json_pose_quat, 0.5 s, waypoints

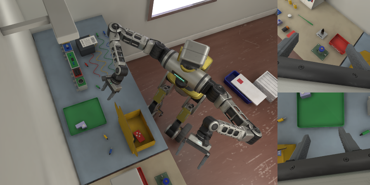R 443 -295 147, 53 -14 -84, -27 -96 0, 66. L 491 330 343, 80 12 -59, 15 -99 0, 110. Base. Camera 924 290 1575, -39 -27 -88, -66 75 6
{"right": {"position": [0.443, -0.295, 0.147], "rotation": [0.037, 0.949, -0.131, 0.283], "gripper": 0.066}, "left": {"position": [0.491, 0.330, 0.343], "rotation": [0.034, -0.888, -0.065, -0.453], "gripper": 0.110}, "base": [0.000, 0.000, 0.000]}

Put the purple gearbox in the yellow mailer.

{"right": {"position": [0.554, -0.310, 0.113], "rotation": [0.045, 0.935, -0.131, 0.325], "gripper": 0.060}}
